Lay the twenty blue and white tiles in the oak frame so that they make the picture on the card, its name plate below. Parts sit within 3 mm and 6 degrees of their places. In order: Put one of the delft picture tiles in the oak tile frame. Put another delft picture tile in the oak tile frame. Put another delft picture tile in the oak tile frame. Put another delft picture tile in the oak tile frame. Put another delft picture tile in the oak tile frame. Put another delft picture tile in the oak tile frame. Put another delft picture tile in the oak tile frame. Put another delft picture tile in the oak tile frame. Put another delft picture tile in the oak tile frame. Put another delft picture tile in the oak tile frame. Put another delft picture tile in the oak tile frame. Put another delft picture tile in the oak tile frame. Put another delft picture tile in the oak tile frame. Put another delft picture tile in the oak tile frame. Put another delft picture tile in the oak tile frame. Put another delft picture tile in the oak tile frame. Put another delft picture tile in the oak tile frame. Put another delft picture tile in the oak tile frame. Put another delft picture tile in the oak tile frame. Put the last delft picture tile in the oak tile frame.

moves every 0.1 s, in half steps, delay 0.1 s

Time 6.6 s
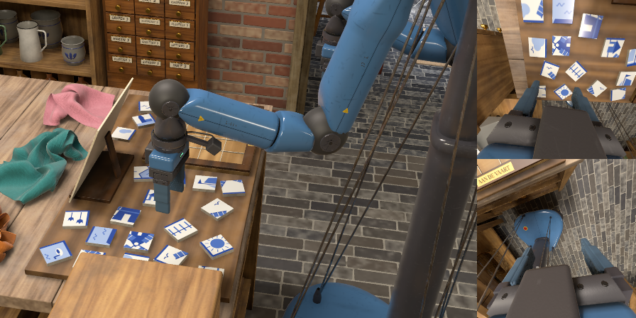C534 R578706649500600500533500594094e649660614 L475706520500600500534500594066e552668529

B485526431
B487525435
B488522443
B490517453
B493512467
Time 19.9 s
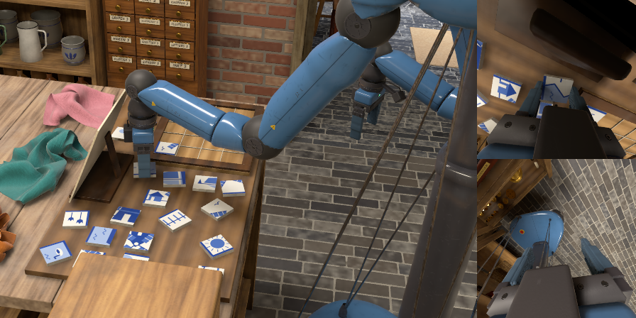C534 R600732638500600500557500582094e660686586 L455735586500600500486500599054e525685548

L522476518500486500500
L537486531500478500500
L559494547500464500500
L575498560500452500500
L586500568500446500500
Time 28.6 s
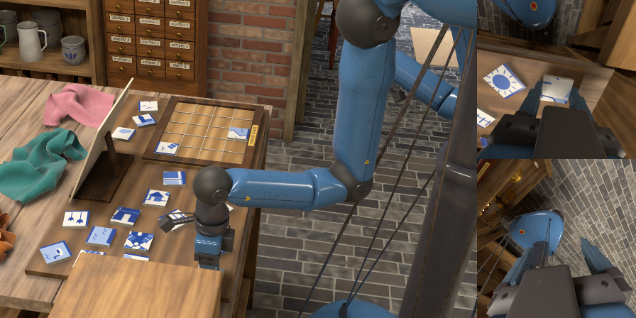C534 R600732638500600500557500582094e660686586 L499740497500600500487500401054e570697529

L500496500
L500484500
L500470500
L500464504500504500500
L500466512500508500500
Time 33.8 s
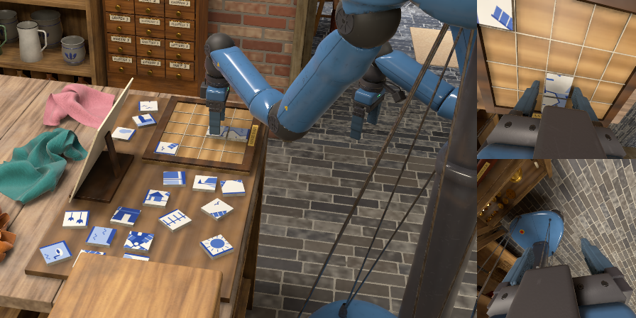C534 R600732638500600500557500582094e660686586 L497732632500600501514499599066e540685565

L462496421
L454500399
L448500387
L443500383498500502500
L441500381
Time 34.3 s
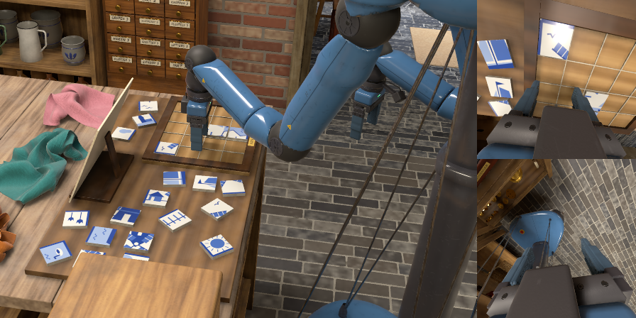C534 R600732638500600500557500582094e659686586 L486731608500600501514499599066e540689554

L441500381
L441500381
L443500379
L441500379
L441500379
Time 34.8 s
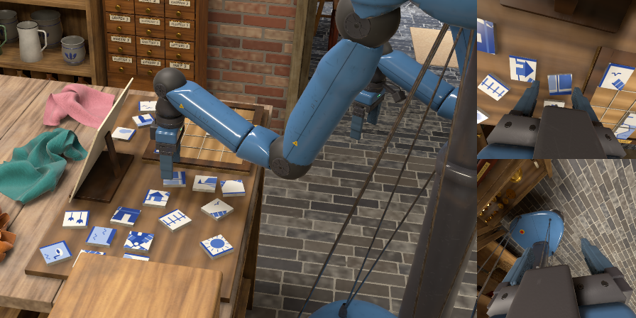C534 R600732638500600500557500582094e660686586 L469731572500600501514499599066e539692539

L441500381
L441500381
L441500379
L439500379
L439498379
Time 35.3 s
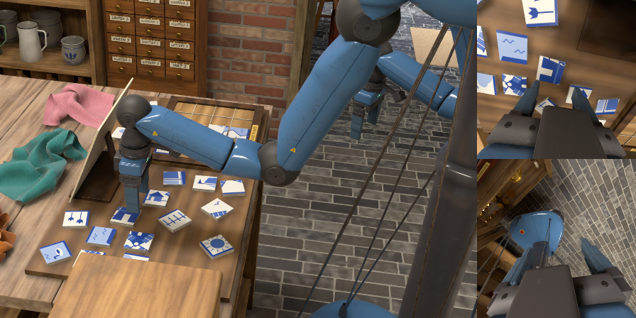C534 R600732638500600500557500582094e660686586 L455731543500600501514499599066e533691532

L439500381
L443510385
L448516393
L456514413
L467510437
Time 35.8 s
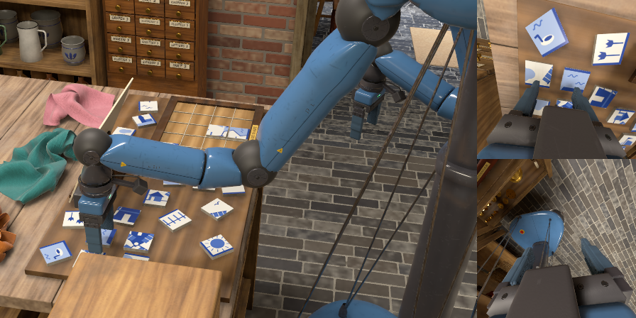C534 R600732638500600500557500582094e660686586 L439734510500600501514499599066e517684520

L479506464
L490500484
hold
L498498498500498500500
L500500500
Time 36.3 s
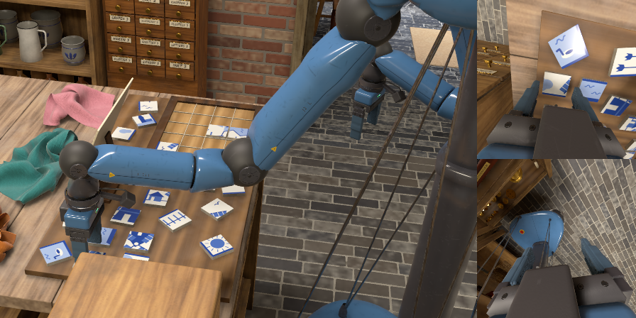C534 R600732638500600500557500582094e660686586 L436735505500600500514500599066e514682518

L500500500
hold
hold
L500510500
L502520500
L502522500
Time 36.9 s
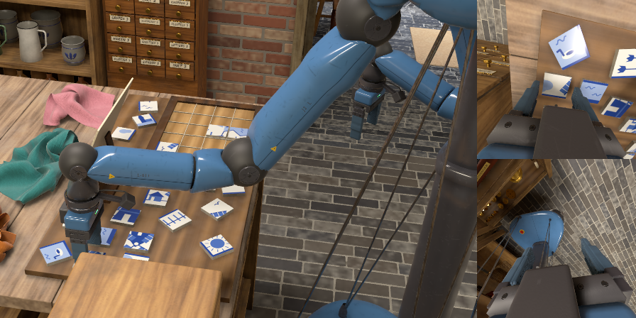C534 R600732638500600500557500582094e660686586 L436737505500600500513500599066e515682518

L500518500
L500510500
L500504500500500500478
hold
hold
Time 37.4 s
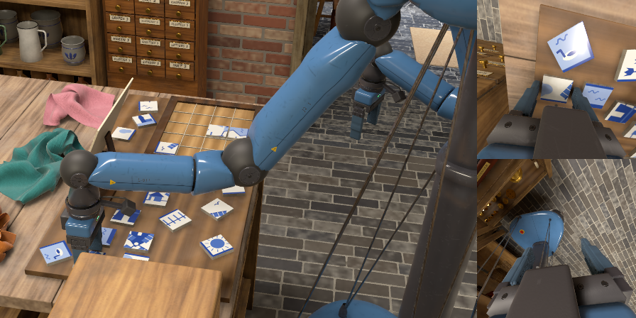C534 R600732638500600500557500582094e660686586 L436740505500600500513500599066e515682518

hold
L500500500
hold
L500498500
L500484500
L500470500
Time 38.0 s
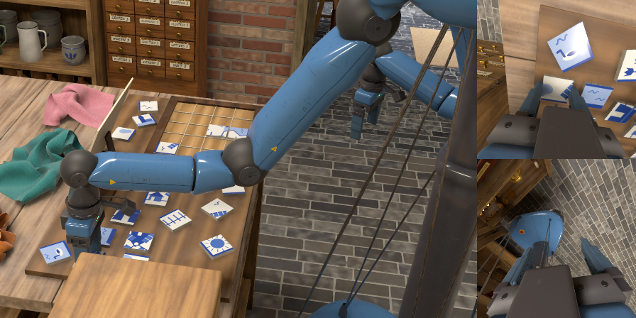C534 R600732638500600500557500582094e660686586 L436739505500600500513500599054e515682518

L502464504500502500500
L506466512500508500500
L513476530500520500500
L521486552500534500500
L532496579500550500500
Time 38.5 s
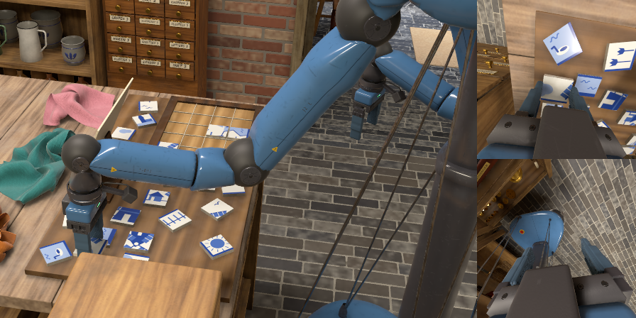C534 R600732638500600500557500582094e660686586 L438731510500600500524500597054e517684521

L540500601500564500500
L546502613500572498500
L549502619500576498500
L549502621500578500500
L547500621500578500500
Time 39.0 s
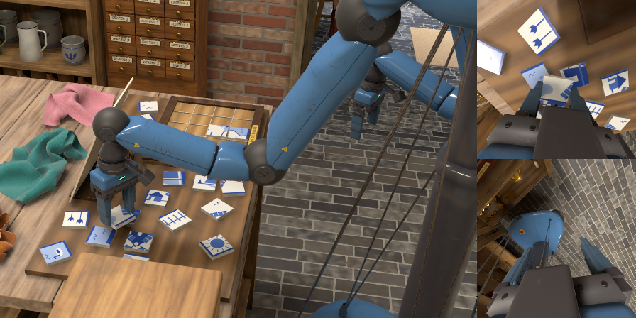C534 R600732638500600500557500582094e660686587 L450732539500600499578500563054e528689532

L545500621500578500500
L545500621500578498500
L545500621500578498500
L543500621502578500500
L541500623502580500500
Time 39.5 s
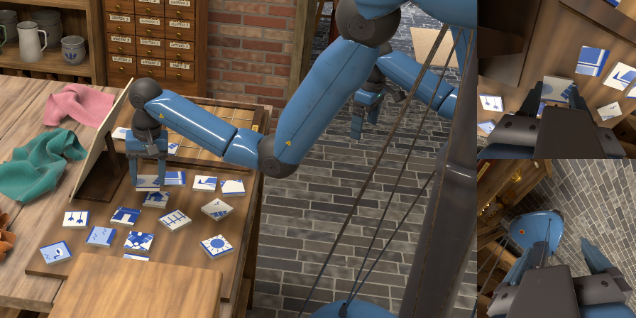C534 R600732638500600500557500582094e660686587 L462732572500600499600500493054e534690542

L541498623500580500500
L537498623500580500500
L535500625502582500500
L527498625502584500500
L519498626500586500500
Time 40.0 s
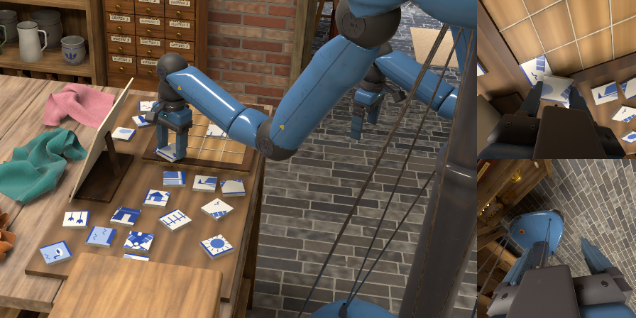C534 R600732638500600500557500582094e660686587 L473732606499600499566500425054e532686557

L503496622502588500500
L487496614502584498500
L480498590502570498500
L479498564502552500500
L483502536502532500500
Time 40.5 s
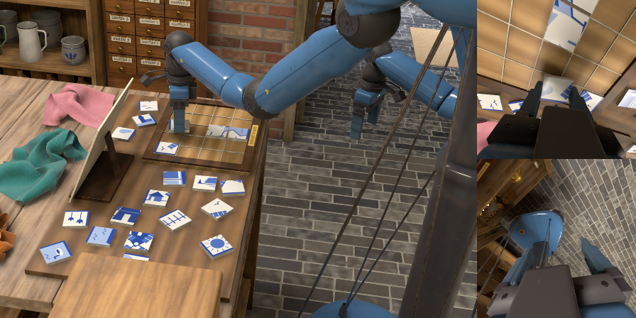C534 R600732638500600500557500582094e660686586 L472732635500600499497499400054e523670576

L490502516502516500500
L496502504
L498502500
L498502500
hold
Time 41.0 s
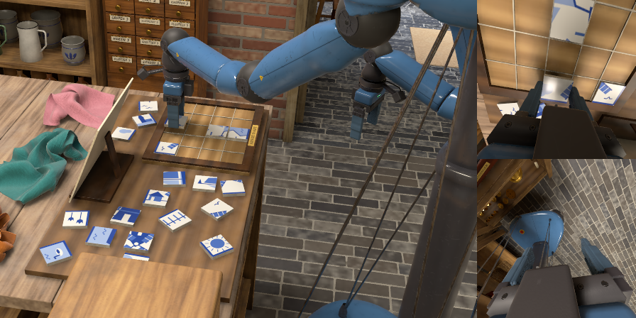C534 R600732638500600500557500582094e660686586 L470733639500600500486500401054e521667578

hold
hold
hold
L502508498
L502516498
L500516500
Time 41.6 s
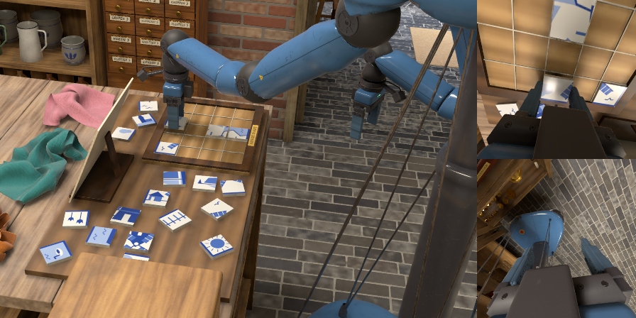C534 R600732638500600500557500582094e660686586 L470735639500600500486500401054e521667578

L498512500
L500508500
L500504500500498500512
hold
hold
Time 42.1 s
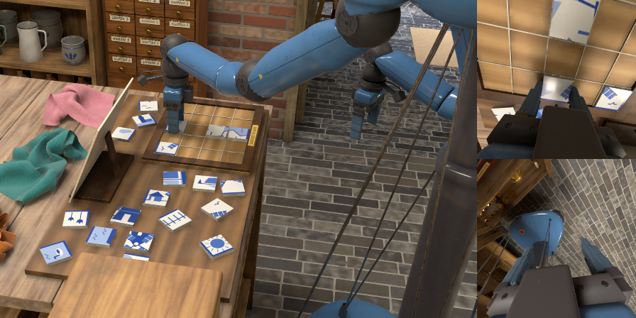C534 R600732638500600500557500582094e660686586 L470737639500600500487500401054e521667578

hold
hold
hold
L500496500
L502488500
L502482498
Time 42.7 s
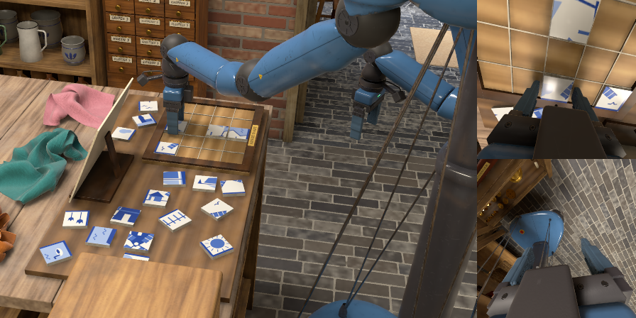C534 R600732638500600500557500582094e660686586 L470736639500600500487500401066e521667578

L502478496500498500500
L504480488500494500500
L511488470500482502500
L521496450500466502500
L524502423500450500500
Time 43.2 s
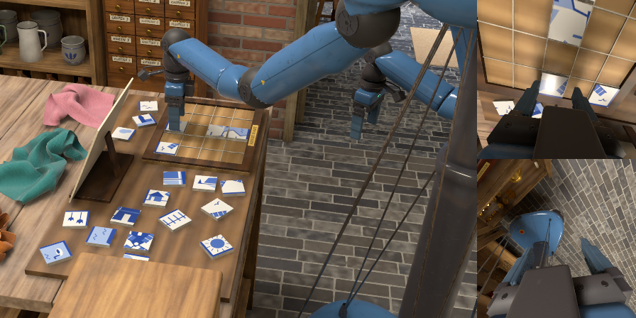C534 R600732638500600500557500582094e660686586 L471732636499600501494500400066e524671575

L522504401498438500500
L512504386498432500500
L495502378500430500500
L483500376500430498500
L479498376500432498500
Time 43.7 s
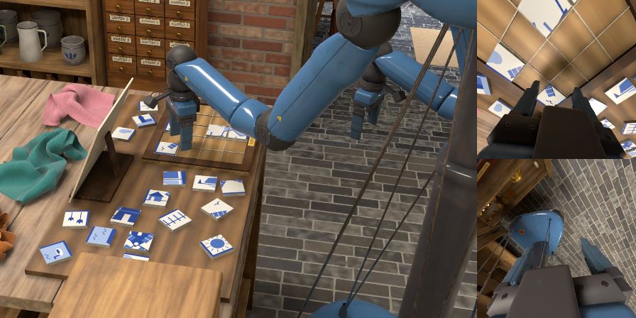C534 R600732638500600500557500582094e659686586 L475732609499600500549501413066e533687556

L475498379498434498500
L475500379498434498500
L475506385500436500500
L478514392500442500500
L480516412498452500500
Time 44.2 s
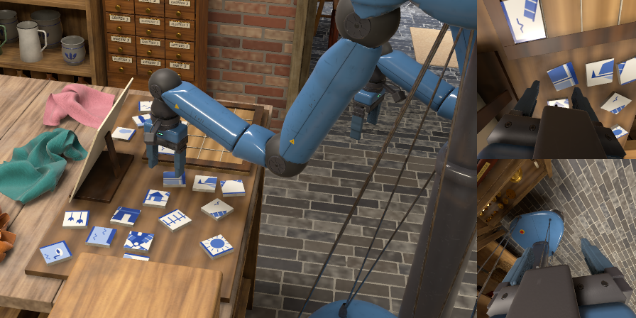C534 R600732638500600500557500582094e660686586 L469732576500600501591500458066e538692540

L485510436498464500500
L491504462500480500500
L496502482500492500500
hold
hold
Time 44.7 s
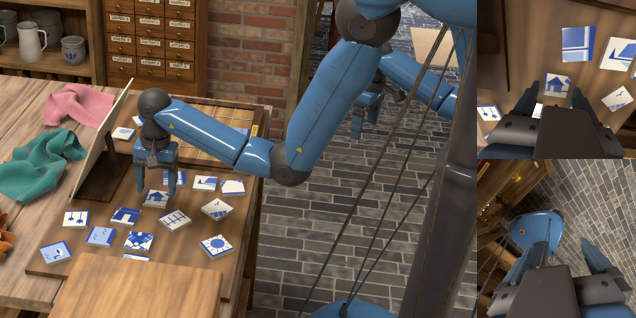C534 R600732638500600500557500582094e660686586 L465735561500600501599500486066e539693535

hold
hold
hold
L500510500
L500518500
L502520498
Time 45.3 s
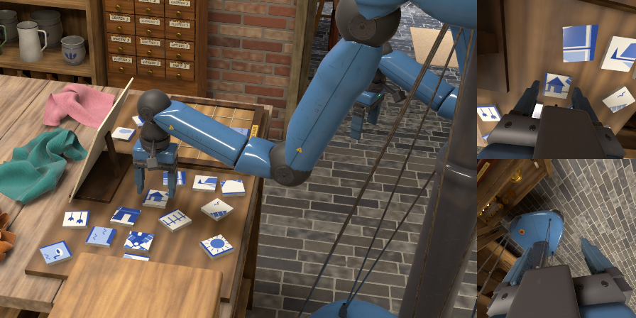C534 R600732638500600500557500582094e660686586 L465737561500600500599500486066e539693535

L500518498
L500512500
L500504500500498500478
hold
L500500500
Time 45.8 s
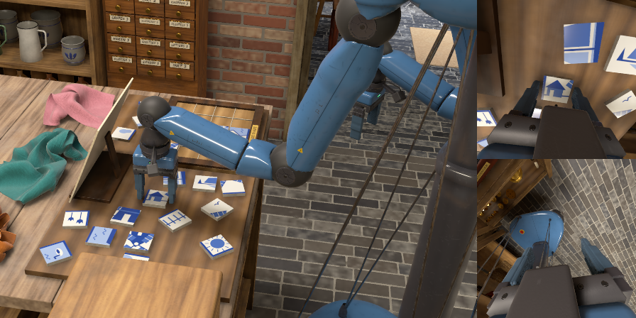C534 R600732638500600500557500582094e660686586 L465740561500600500599500487066e540693535

hold
hold
hold
L500498500
L500486500
L502470500
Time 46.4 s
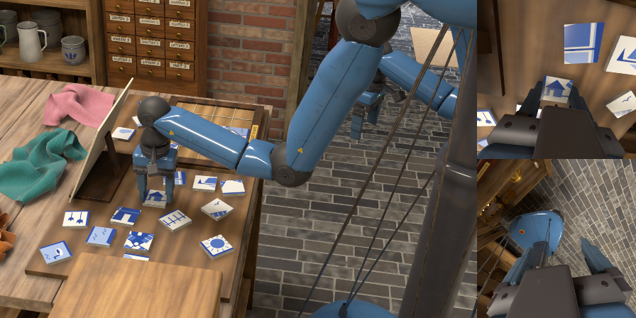C534 R600732638500600500557500582094e660686586 L465738561500600500599500486054e540693535

L504464504500498500500
L506466510500490500500
L517476528500474500500
L529486545500456500500
L543494567500434500500
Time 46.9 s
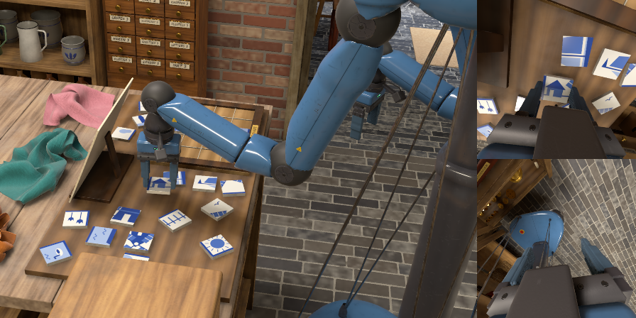C534 R600732638500600500557500582094e660686586 L469731566500600500600500506054e540693537

L556498583500418500500
L560500591500410500500
L560500593502408498500
L560500593502408498500
L560500591502408500500
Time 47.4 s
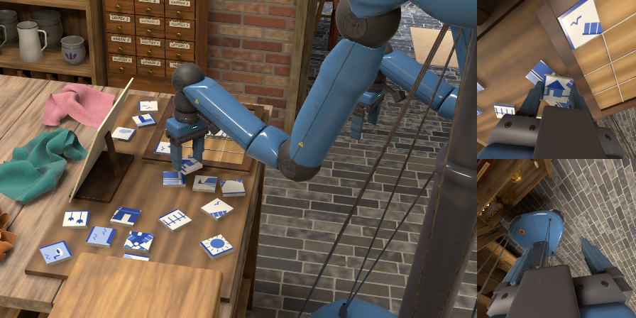C534 R600732638500600500557500582094e660686587 L485731591500600500563500577054e545694543

L554500581502418500500
L541502565502434500500
L527504543500454498500
L515506524500476498500
L506504510502490500500
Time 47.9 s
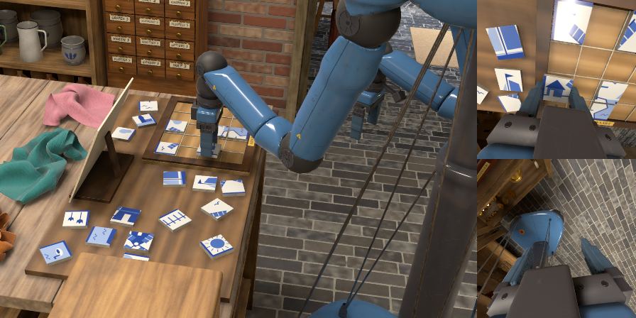C534 R600732638500600500557500582094e660686586 L495732606500600499515501599054e546693548

L502504502
L500504500
L500502500
hold
hold
hold
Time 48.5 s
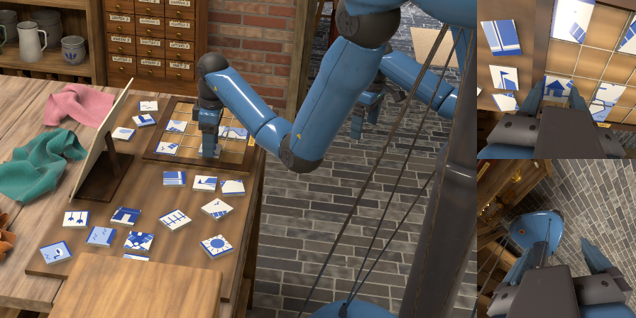C534 R600732638500600500557500582094e660686586 L495733606500600500514500599054e546693548

hold
L500506500
L500512500
L500512500
L500510500
hold
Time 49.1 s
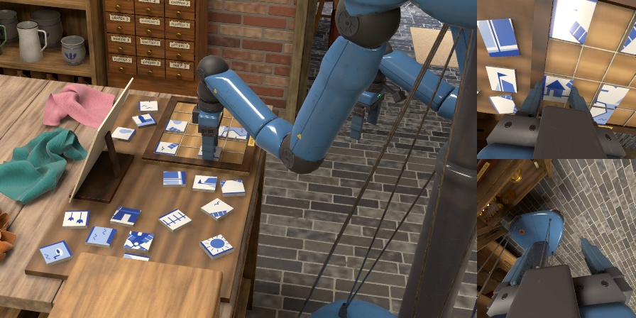C534 R600732638500600500557500582094e660686586 L495736606500600500514500599054e547693547

L502504500500498500512
hold
L500500500
hold
hold
